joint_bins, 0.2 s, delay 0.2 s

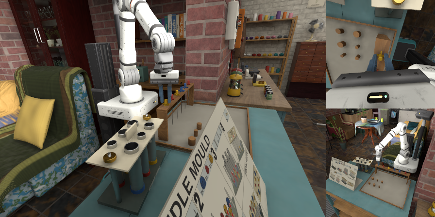R joints 35 12 117 0 52 41, 413 -249 183, 0 0 -100, -97 -24 0, 21. Torso joints 502. Base. Camera 667 -841 416, -38 84 -39, 92 40 -5

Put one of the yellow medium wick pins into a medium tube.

128 128 128 128 128 128 0 128 128 128 128
